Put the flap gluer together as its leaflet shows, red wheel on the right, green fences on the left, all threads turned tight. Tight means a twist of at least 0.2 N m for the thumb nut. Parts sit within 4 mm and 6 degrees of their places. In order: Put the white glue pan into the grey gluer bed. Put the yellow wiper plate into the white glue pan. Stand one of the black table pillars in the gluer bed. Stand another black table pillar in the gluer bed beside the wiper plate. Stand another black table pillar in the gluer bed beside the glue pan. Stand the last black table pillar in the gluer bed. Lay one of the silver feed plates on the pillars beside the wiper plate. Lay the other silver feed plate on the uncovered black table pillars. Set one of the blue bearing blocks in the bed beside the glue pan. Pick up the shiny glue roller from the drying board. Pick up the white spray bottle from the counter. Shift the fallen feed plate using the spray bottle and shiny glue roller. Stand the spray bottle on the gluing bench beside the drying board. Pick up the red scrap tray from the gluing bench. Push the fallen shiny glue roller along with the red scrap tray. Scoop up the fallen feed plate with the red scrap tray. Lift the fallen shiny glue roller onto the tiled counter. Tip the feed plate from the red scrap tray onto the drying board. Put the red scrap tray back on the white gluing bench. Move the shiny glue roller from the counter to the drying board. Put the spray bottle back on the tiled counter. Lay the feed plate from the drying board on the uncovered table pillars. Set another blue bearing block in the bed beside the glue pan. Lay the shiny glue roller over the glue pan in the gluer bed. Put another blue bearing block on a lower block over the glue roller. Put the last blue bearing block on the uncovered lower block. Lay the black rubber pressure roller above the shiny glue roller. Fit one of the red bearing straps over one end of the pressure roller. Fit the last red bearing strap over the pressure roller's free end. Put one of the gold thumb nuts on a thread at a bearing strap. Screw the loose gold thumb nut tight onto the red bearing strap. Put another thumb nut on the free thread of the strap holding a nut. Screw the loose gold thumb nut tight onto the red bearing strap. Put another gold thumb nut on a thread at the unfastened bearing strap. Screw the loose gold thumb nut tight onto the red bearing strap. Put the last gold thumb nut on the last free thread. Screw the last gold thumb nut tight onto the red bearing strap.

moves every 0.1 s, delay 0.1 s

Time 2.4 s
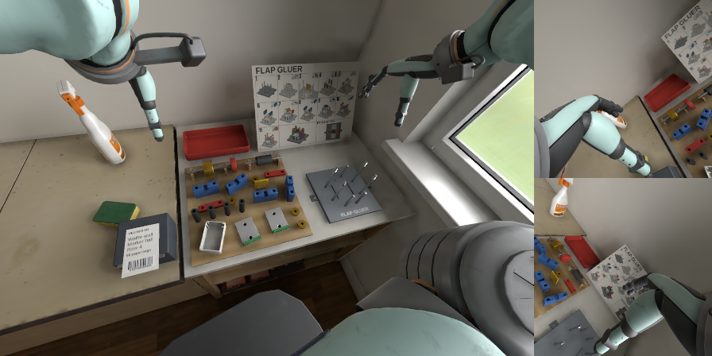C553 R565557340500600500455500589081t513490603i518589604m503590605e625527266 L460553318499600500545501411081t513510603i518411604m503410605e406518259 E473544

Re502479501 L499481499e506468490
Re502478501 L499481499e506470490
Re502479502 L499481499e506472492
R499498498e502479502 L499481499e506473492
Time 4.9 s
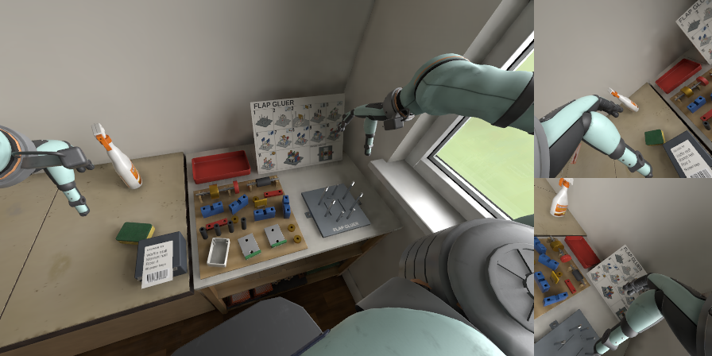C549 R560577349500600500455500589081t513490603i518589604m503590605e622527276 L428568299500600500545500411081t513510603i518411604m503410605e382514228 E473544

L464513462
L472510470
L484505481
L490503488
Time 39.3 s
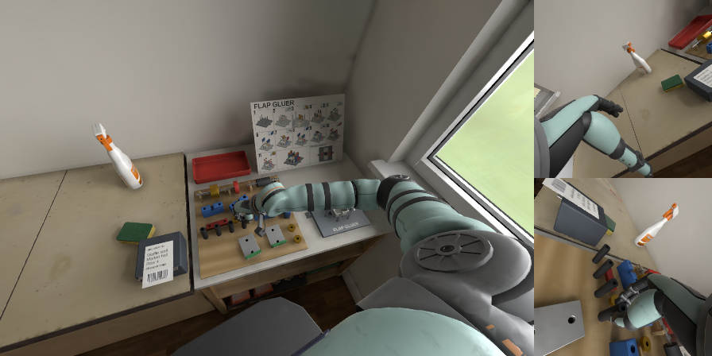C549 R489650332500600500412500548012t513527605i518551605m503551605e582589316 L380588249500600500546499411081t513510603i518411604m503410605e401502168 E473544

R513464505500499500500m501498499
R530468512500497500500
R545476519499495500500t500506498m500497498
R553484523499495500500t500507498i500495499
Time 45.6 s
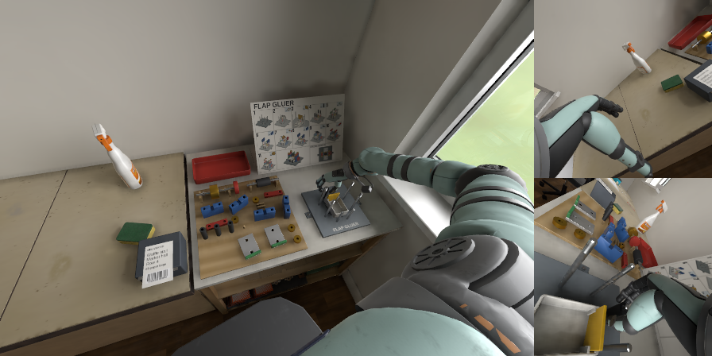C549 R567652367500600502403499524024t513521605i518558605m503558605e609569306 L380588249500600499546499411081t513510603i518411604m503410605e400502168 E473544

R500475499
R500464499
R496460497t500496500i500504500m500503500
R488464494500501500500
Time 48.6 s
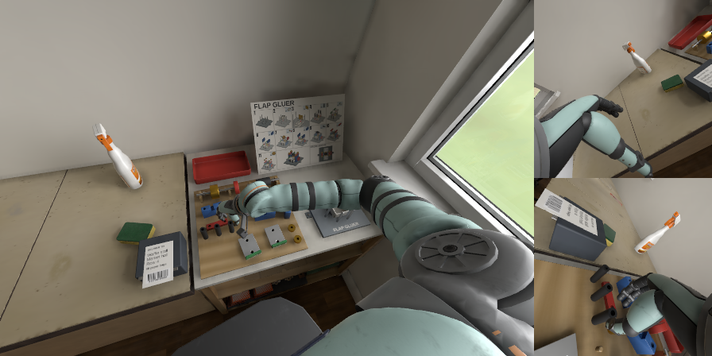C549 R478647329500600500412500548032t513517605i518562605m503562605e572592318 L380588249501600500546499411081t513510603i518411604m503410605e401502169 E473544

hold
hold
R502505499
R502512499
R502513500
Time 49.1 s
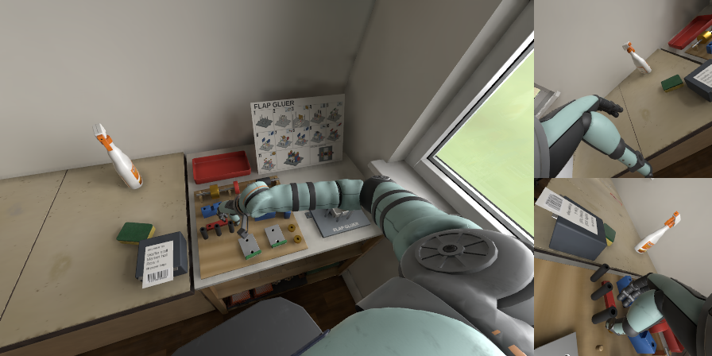C549 R479648329500600500412500548032t513517605i518562605m503562605e573593318 L380588249500600500546499411081t513510603i518411604m503410605e401502169 E473544

R502510500t500504500i500497500m500497500
R501506499t500506500i500495500m500495500
Rm500495500
Rt500505500i500495500m500495500
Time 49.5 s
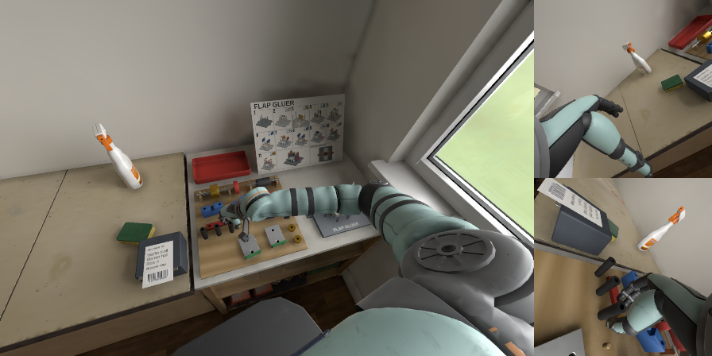C549 R479653329500600500412500548027t513520605i518559605m503559605e572595316 L380588249500600500546499411081t513510603i518411604m503410605e401502168 E473544

Rt500504500i500495500m500495500
Rt500504500i500495500m500495500
Rt500504500i500495500m500495500
Rt500504500i500495500m500495500
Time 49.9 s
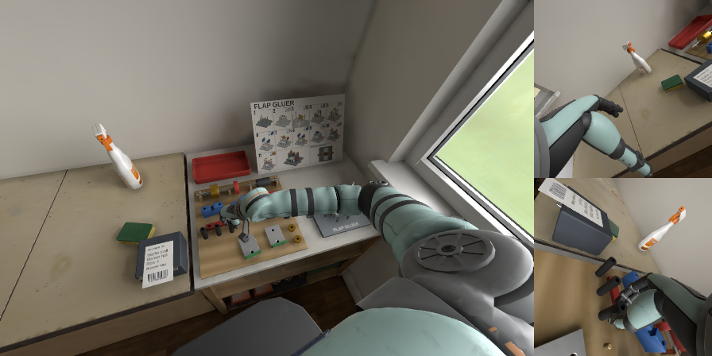C549 R479653329500600500412500548016t513525605i518553605m503553605e573595316 L380588249500600500546499411081t513510603i518411604m503410605e401502169 E473544

Rt499500500i500499500m500495500
Rt500503499i500498499m500499499
Rt500507498i499496499m500499499
Ri499496499
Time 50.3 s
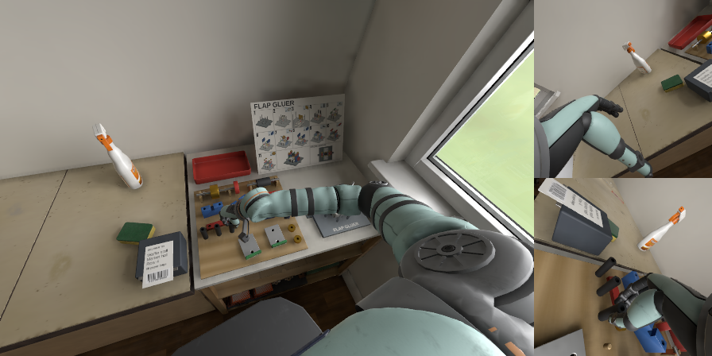C549 R479653329500600500412500548013t513525605i518551606m503550606e572595316 L380588249501600500546499411081t513510603i518411604m503410605e401502169 E473544

R501497500
R501489500t501507498i500495498m500498499
R502480500500501501500
R506470502500503501500
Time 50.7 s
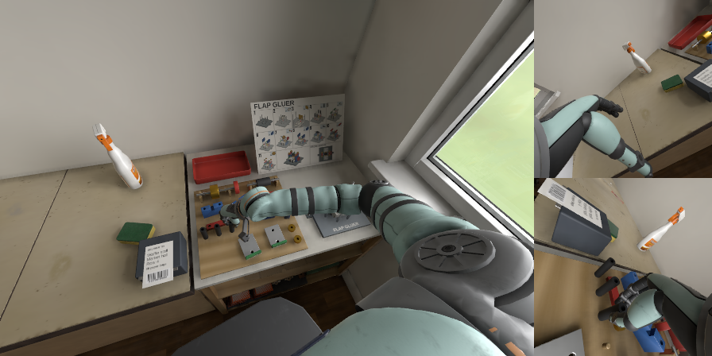C549 R479651329500600500412500548012t513527605i517551606m503551605e573594316 L380588249501600500546499411081t513510603i518411604m503410605e401502168 E473544

R514462506500507500500
R531465512500516499500m501497499
R546472518500524500500t501508498
R555480522500529500500i499494499
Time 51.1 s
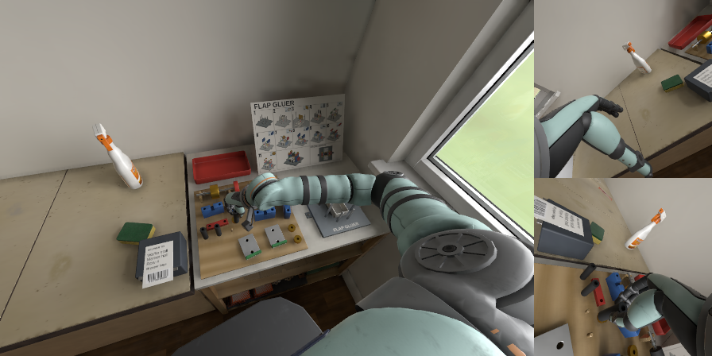C549 R486637332500600500419500559011t513527604i518551605m503551605e580588318 L380588249501600500546499411081t513510603i518411604m503410605e401502168 E473544

R558486524500531500500m500497499e537480490
R559489525500531500500
R559490525500531499500
R559490525500531499500
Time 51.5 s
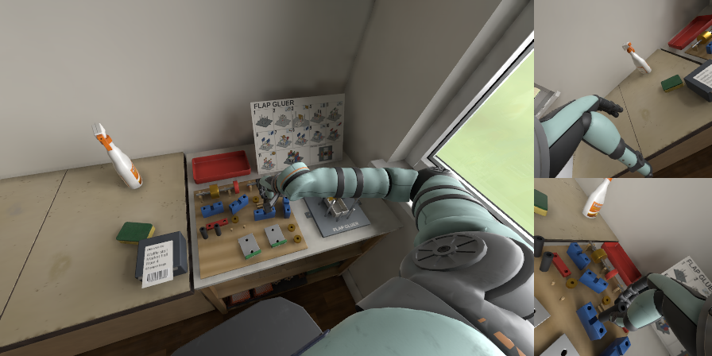C549 R511630342499600500453500588011t513527604i517551606m504551605e596579313 L380588249501600500546499411081t513510603i518411604m503410605e401502169 E473544

R559490525500532499500
R559490524500532499500
R559491524500532499500
R559491525500531499500
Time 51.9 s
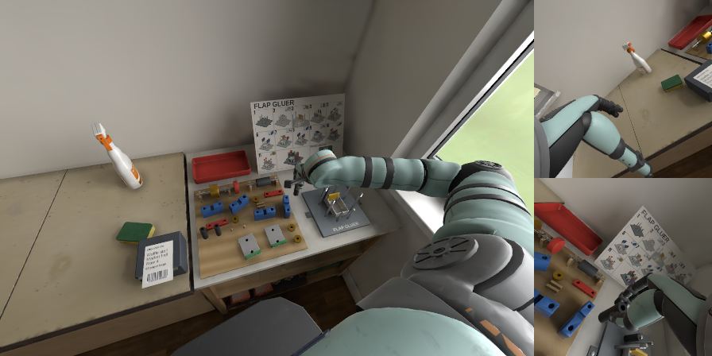C549 R536626353499600499499501600011t513527604i517551606m503551605e607568308 L380588249501600500546499411081t513510603i518411604m503410605e401502169 E473544

R560491525500531499500
R560494525501532499500
R557499523501531499500e503488498
R548510519500526499500e500499500
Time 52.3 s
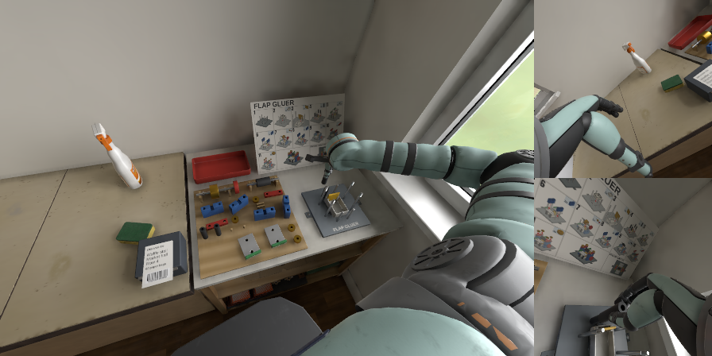C549 R562623364499600500545501589011t513527604i517551606m503551605e613558304 L380588249500600500546499411081t513510603i518411604m503410605e400502169 E473544

R536519514500519499500
R520521508500511500500
R507519502
R502510499
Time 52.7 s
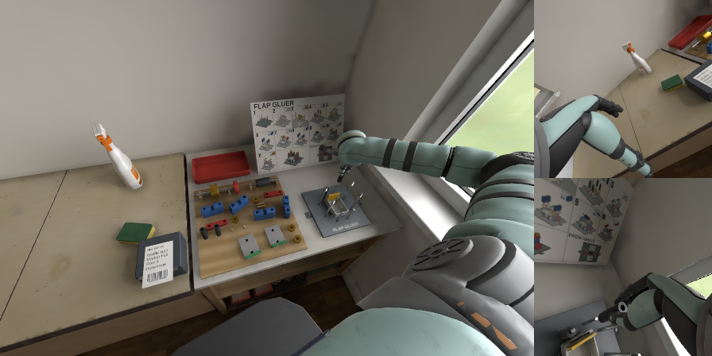C549 R577630371499600499569501573011t513527604i517551606m503551605e612561304 L380588249500600499546499411081t513510603i518411604m503410605e400502168 E473544

R501502499501500499500
hold
hold
hold
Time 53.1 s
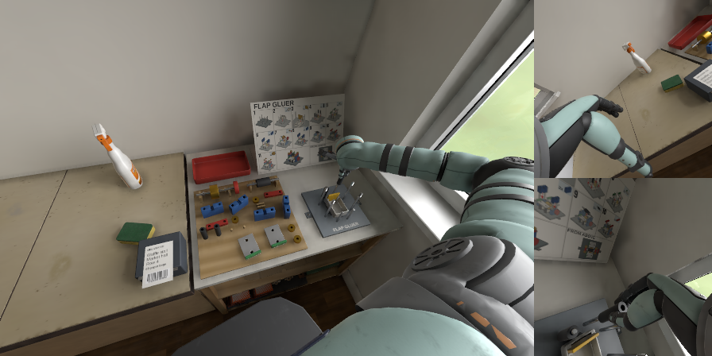C549 R578633371500600500569500572011t513527604i517551606m503551605e612563304 L380588249500600499546499411081t513510603i518411604m503410605e400502169 E473544

hold
hold
R499498498
hold
R500499499
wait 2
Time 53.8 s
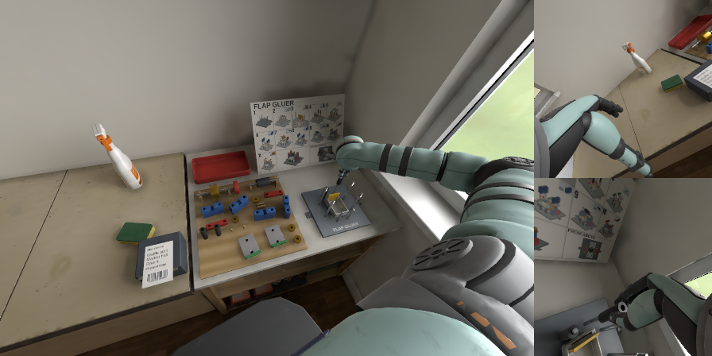C549 R577633371500600500569500572011t513527604i517551606m503551605e612563305 L380588249500600500546499411081t513510603i518411604m503410605e400502169 E473544

hold
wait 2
R500499499502500501500
R500501498503500501500
R500503498
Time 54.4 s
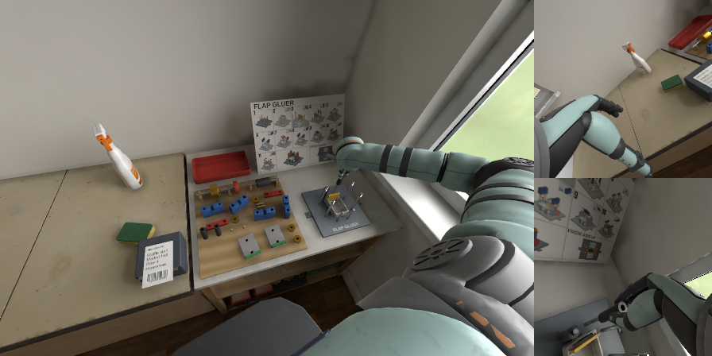C549 R577634371499600502569499572011t513527604i517551606m503551605e612563304 L380588249500600499546499411081t513510603i518411604m503410605e400502168 E473544

R500504499501500500500
R500504499
R500504499
R500504499
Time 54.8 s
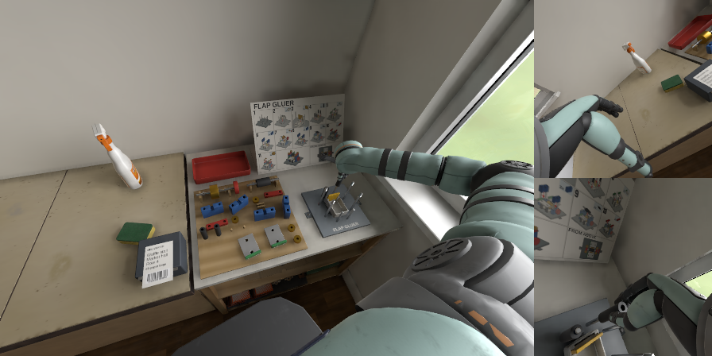C549 R577636371499600503569498572011t513527604i517551606m503551605e612564304 L380588249500600499546499411081t513510603i518411604m503410605e400502169 E473544

R500504499
R500502499
hold
hold
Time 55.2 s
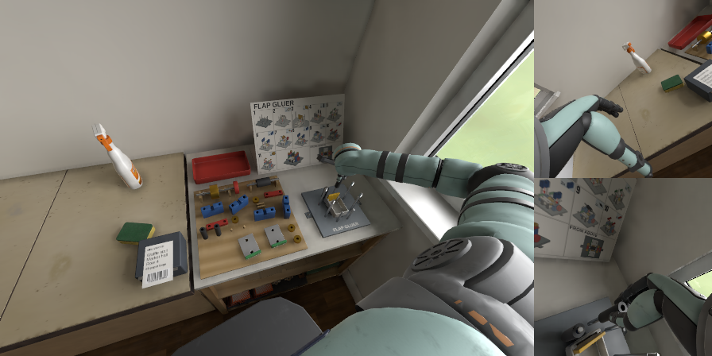C549 R577638371499600503569498572011t513527604i517551606m503551605e611566304 L380588249500600499546499411081t513510603i518411604m503410605e400502169 E473544

R500506499
R500513499
R500518499
R501520499
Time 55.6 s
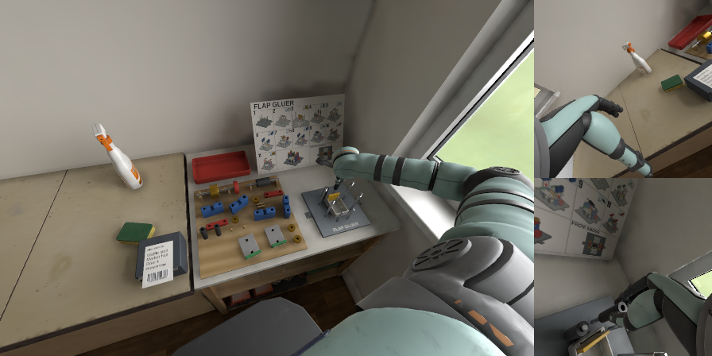C549 R577642371499600503569498572011t513527604i517551606m503551605e611568304 L380588249500600500546499411081t513510603i518411604m503410605e400502169 E473544

R500520499
R500517499
R500511499
R500507499
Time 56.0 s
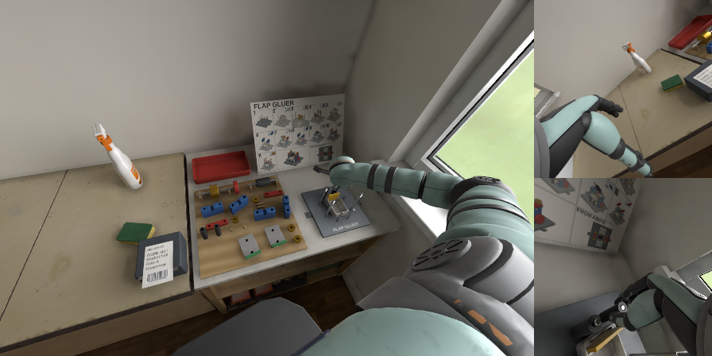C549 R577651371499600503569498572011t513527604i517551606m503551605e609575303 L380588249500600499546499411081t513510603i518411604m503410605e400502168 E473544

hold
hold
Rt500506498i500496498m500498499
Rt500502500i500498500m500499500
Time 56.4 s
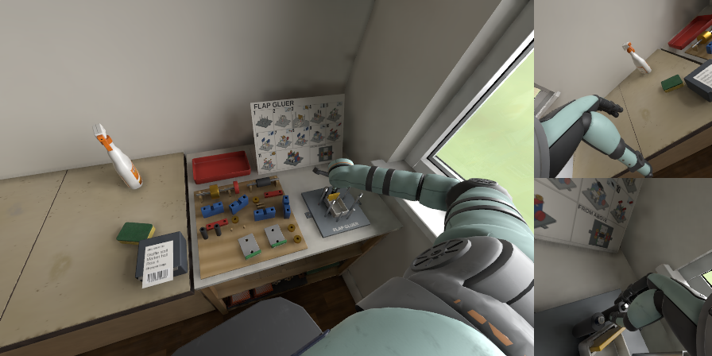C549 R577652371499600503569498572011t513527604i517550606m503550605e608576304 L380588249500600500546499411081t513510603i518411604m503410605e400502169 E473544

Rt500499500i500501500m500501500
Rt500499500i500501500m500502500
Rt500498500i500502500m500502500
Rt500498500i500503500m500503500
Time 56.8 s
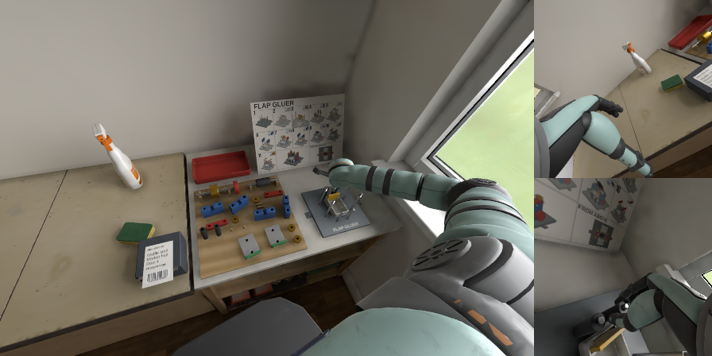C549 R577652371499600503569498572014t512525605i518552606m503552605e608576303 L380588249500600499546499411081t513510603i518411604m503410605e400502169 E473544

Rt500495500i500507500m500506500
hold
Rt500497500
hold
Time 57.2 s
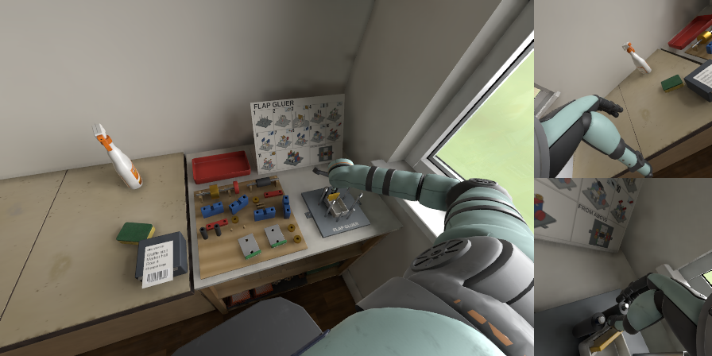C549 R577653371499600503569498572024t512521605i518558606m503557605e608576303 L380588249500600499546499411081t513510603i518411604m503410605e400502169 E473544

Ri500500499
hold
R500497499
R500490499
R500481499
R500469500
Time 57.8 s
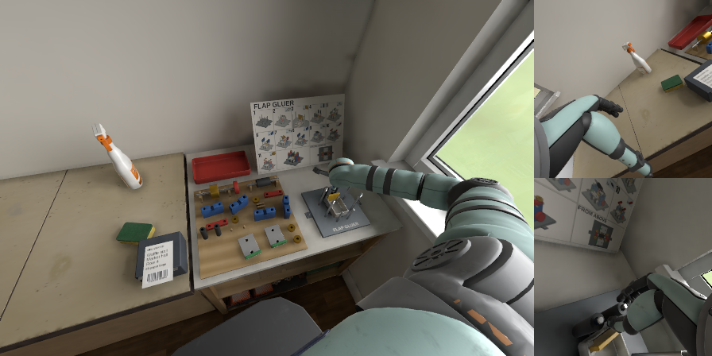C549 R577651370499600503569498572025t512520605i518558605m503558605e608575303 L380588249500600499546499411081t513510603i518411604m503410605e400502168 E473544

R497461498500499500500t500498500i500502501m500503500
R485464493500494500500t500497500i500503501m500504500e505476503
R471473487500490500500i500503500m500503500
R457484481499486500500
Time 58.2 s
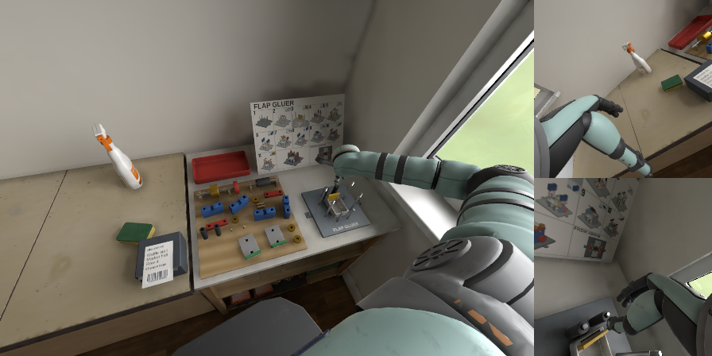C549 R574637370499600503566498575029t512519605i518560606m503560605e611566304 L380588249500600499546499411081t513510603i518411604m503410605e400502169 E473544

R447494478499482500500
R444502477499480500500
R444506476499480500500
R444506476500481501500
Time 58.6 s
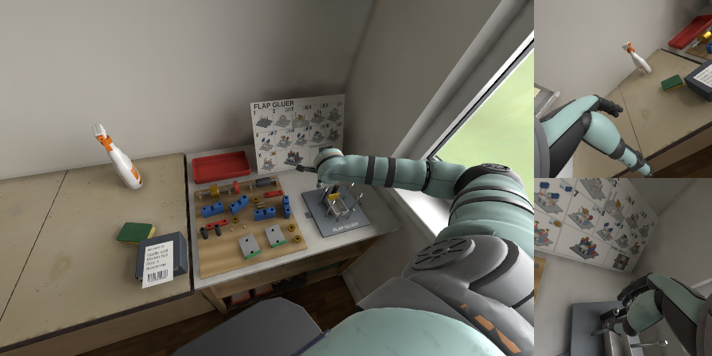C549 R552634361499600502545498589031t512517605i518562605m503562605e608570307 L380588249500600499546499411081t513510603i518411604m503410605e400502169 E473544

R444507476500481501500
R444507476499480500500e472525511
R444507476499480500500e469523511
R444507476499481500500e466523509
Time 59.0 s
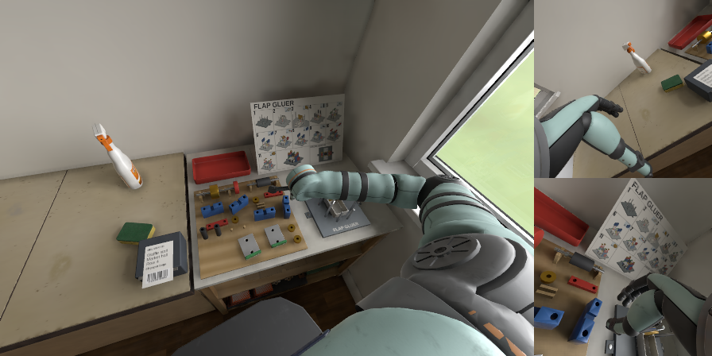C549 R527637350499600501516499599031t512517605i518562605m503562605e597583311 L380588249500600499546499411081t513510603i518411604m503410605e400502169 E473544

R444506477500481500500e464521508
R444507476500481501500e463518508
R445507476499481501500
R445506476499480500500
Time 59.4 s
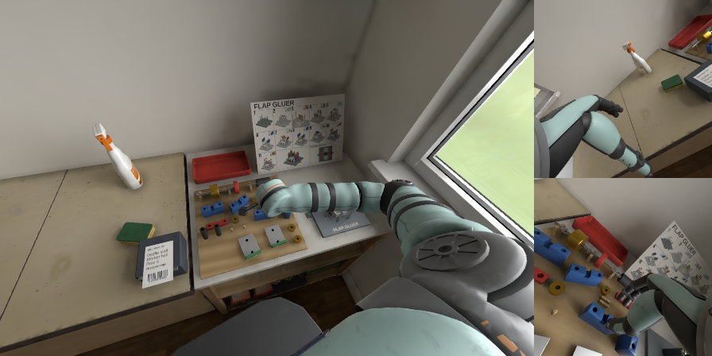C549 R502641340499600501486499599032t512517605i518562605m503562605e580592315 L380588249500600499546499411081t513510603i518411604m503410605e401502169 E473544

R445506477500481500500
R450506479500483500500e461505504
R457505481500485501500e466501504
R469504486499489501500
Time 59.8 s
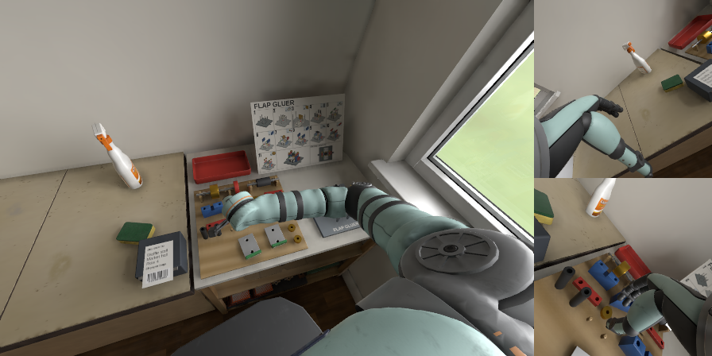C549 R478644330501600500459500591032t512517605i518562605m503562605e562597317 L380588249500600499546499411081t513510603i518411604m503410605e401502168 E473544

R482502491499493501500
R492501496500496501500
R499503499
hold
